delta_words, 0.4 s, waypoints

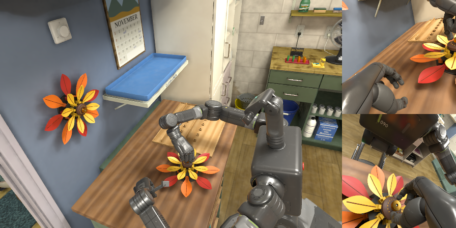R 28 821 771, 1 100 -1, 68 -1 -73, 17, tips 15 25 124, 15 69 125, 6 43 74, -10 40 66, -21 39 60. L -139 857 619, 23 93 30, 45 17 -88, 26, tips 15 -26 124, 24 -68 126, 6 -67 125, -10 -40 66, -21 -39 60. Base. Camera 920, -4 57 82, 100 6 0

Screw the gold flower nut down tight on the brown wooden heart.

R up 1 ccw 17 close 8t500505500i500493500m500500500l500500499 L right 0 open 1t500500500i500500500m500500500r500500500l500500500 B500500500
